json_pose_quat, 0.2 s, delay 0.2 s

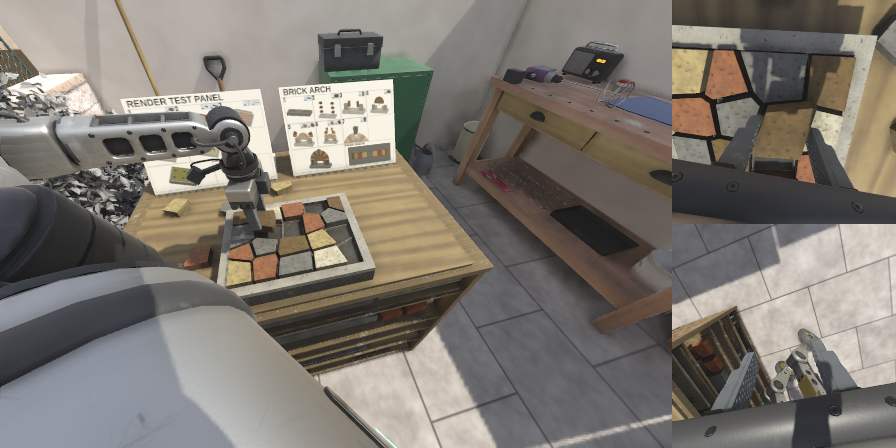R 345 -383 208, 0 0 -100, -72 -70 1, 58. L 294 425 118, 0 1 -100, 77 64 1, 52. Base. Head 37 47. Camera 104 48 496, 54 41 -73, 60 -80 0
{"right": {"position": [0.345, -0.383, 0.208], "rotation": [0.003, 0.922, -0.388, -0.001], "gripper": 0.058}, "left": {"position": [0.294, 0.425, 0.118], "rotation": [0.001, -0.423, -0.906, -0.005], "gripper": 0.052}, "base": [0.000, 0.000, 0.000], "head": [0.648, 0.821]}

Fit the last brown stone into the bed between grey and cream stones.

{"left": {"position": [0.295, 0.416, 0.115], "rotation": [-0.001, -0.424, -0.906, 0.000], "gripper": 0.042}}
